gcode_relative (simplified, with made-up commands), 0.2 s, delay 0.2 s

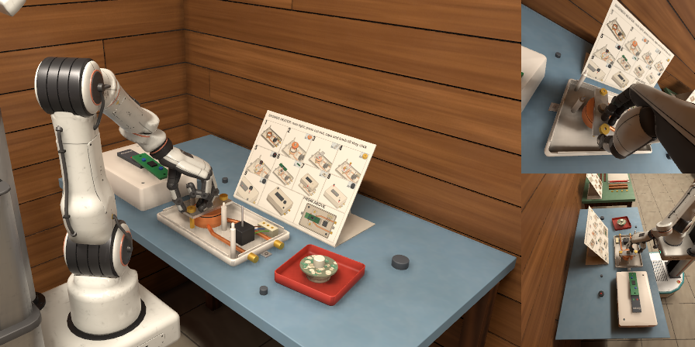R 436 176 77, -2 -1 -100, 91 -41 -1, 31, tips 21 40 176, 33 93 178, 9 93 178, -14 56 93, -31 55 84. Base. Camera -384 -929 787, 64 65 -41, 72 -70 2

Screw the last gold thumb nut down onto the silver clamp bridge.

G91 G1 X0.0 Y0.0 Z-0.2 A-0.1 B0.0 C9.7 S16.0
M100 (thumb) 0.6 3.4 0.6
M100 (index) 0.0 -4.6 0.0
M100 (middle) 0.0 -4.6 0.0
